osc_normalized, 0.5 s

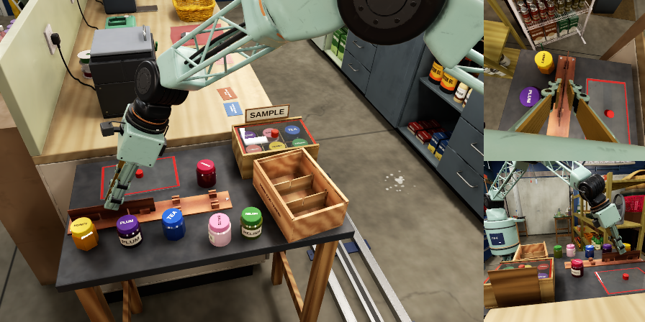R 706 905 74, -1 47 -88, 100 0 -1, 16. Base. Camera 7 737 740, 75 -17 -64, -22 -98 0

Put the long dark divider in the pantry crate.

[0.000, 0.026, -0.094, 0.001, -0.011, 0.003, 0.82, 0.000, 0.000, 0.000]
